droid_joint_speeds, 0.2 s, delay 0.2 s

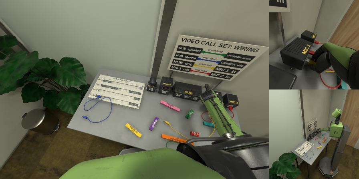R joints -2 40 74 -76 120, 370 -582 32, 24 -12 -96, -42 -91 1, 11, tips 16 33 124, 23 60 126, 6 59 125, -10 43 56. Torso joints 847. Base. Head -9 57. Camera 116 -10 760, 54 -8 -84, -15 -99 0

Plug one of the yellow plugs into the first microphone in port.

[0.00, 0.00, -0.01, 0.01, 0.00, 1.00, 0.000, 0.000, 0.000, 0.000, 0.000, 0.000, 0.000, 0.000, 0.000, 0.000, 0.000, 0.000, 0.000, 0.000, 0.000, 0.00, 0.00, 0.00]
